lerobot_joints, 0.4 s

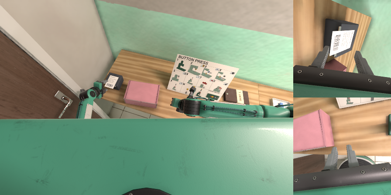R joints 35 52 -86 124 11 -65 100, 415 -183 992, 47 12 -87, -18 -96 -23, 22. L joints -2 10 4 87 36 -40 56, 595 305 908, 74 -22 -64, 61 -19 77, 62. Torso joints 926. Base. Camera 116 -1 1695, 43 0 -90, 0 -100 0
{"right_j1.pos": 34.5, "right_j2.pos": 52.1, "right_j3.pos": -85.8, "right_j4.pos": 123.9, "right_j5.pos": 10.5, "right_j6.pos": -65.5, "right_j7.pos": 99.7, "right_grip.pos": 20, "left_j1.pos": -2.4, "left_j2.pos": 9.8, "left_j3.pos": 3.9, "left_j4.pos": 86.9, "left_j5.pos": 35.8, "left_j6.pos": -39.6, "left_j7.pos": 55.6, "left_grip.pos": 56, "t1.pos": 926.2, "forward.pos": 0.0, "left.pos": 0.0, "turn_left.pos": 0.0}

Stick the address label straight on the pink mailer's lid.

{"right_j1.pos": 34.5, "right_j2.pos": 51.9, "right_j3.pos": -85.8, "right_j4.pos": 123.7, "right_j5.pos": 10.6, "right_j6.pos": -65.4, "right_j7.pos": 99.6, "right_grip.pos": 20, "left_j1.pos": -2.1, "left_j2.pos": 9.8, "left_j3.pos": 3.7, "left_j4.pos": 86.1, "left_j5.pos": 36.0, "left_j6.pos": -39.1, "left_j7.pos": 55.3, "left_grip.pos": 56, "t1.pos": 926.1, "forward.pos": -0.2, "left.pos": 0.0, "turn_left.pos": 0.0}
